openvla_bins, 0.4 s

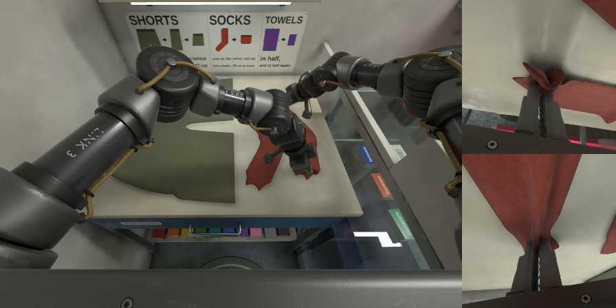R 216 -207 817, -27 10 96, -86 41 -29, 4. L 253 48 635, 55 53 65, 9 -81 58, 4. Base. Head 0 54. Camera 700, 0 -58 -81

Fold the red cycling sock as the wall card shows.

126 118 111 128 128 128 12 127 118 112 128 128 128 13 128 128 128 128 128
